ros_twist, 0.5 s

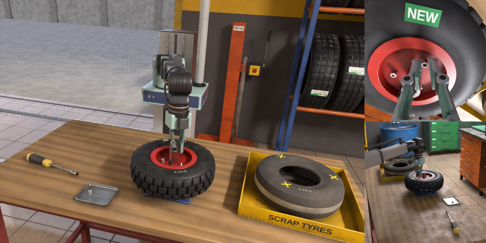R 795 242 131, 0 0 -100, -63 78 0, 14. Base. Camera 1614 427 586, -90 -19 -39, -23 97 5

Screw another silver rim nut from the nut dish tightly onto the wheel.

twist: {linear: {x: -0.002, y: 0.000, z: 0.001}, angular: {x: 0.00, y: 0.00, z: 2.16}}
gripper: {position: 0.014}
cmd_vel: {linear: {x: 0.000, y: 0.000}, angular: {z: 0.000}}
